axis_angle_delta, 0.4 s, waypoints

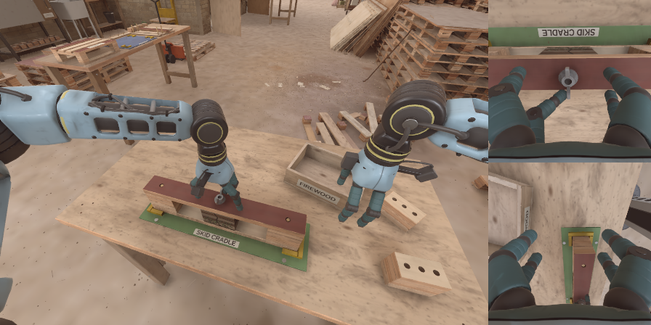R 409 -194 201, 0 1 -100, -98 18 0, 84, tips 19 -50 131, 19 50 131, -19 50 131, -19 -50 131. L 427 114 142, -1 0 -100, 19 98 0, 101, tips 19 52 131, 19 -65 131, -19 -10 131, -19 62 132. Base. Camera 134 10 563, 70 9 -71, 13 -99 0

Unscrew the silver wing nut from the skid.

right position: 0.0 0.0 0.0; gripper: 8.4; thumb: 0.0 0.0 0.0; index: 0.0 0.0 0.1; middle: 0.0 0.0 0.1; ring: 0.0 0.0 0.1
left position: -0.3 -0.2 0.0; rotation: 0.03 -0.43 0.90 1.1; gripper: 10.1; thumb: 0.0 0.0 0.0; index: 0.0 0.0 0.0; middle: 0.0 0.3 -0.1; ring: 0.0 -0.1 0.0
base: 0.0 0.0 0.0
